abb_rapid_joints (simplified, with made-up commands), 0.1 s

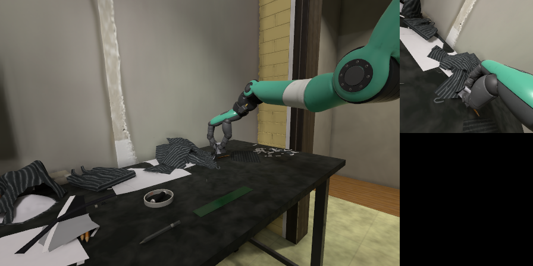R joints 20 27 67 28 -57 -48, 780 -148 825, 15 -3 -99, 94 32 13, 2, tips 22 49 151, 30 71 153, 6 74 153. Camera 194 430 1036, 76 -62 -18, -64 -77 -4
MoveAbsJ [20.0,26.6,66.6,28.1,-57.1,-47.8], v10, fine, tool0;
g_MoveTo 2.3;
Set_thumb [22.3,49.4,150.7];
Set_index [29.6,70.8,152.9];
Set_middle [6.1,73.5,153.0];

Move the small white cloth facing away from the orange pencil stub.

MoveAbsJ [20.0,26.4,67.0,28.2,-57.3,-47.7], v20, fine, tool0;
g_MoveTo 0.0;
Set_thumb [22.2,50.9,150.7];
Set_index [29.6,69.7,152.9];
Set_middle [6.1,72.0,153.0];
